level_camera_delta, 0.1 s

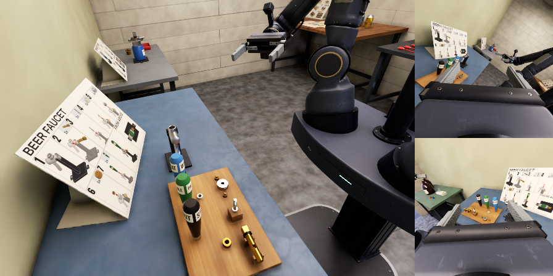R 119 195 653, -58 18 -80, -80 9 60, 109. L 246 128 179, -60 7 80, 70 -44 56, 110. Base. Camera 1320, -4 59 80, 100 7 0

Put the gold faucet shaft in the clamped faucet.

R496524457509471488464 L500500500 B500500500
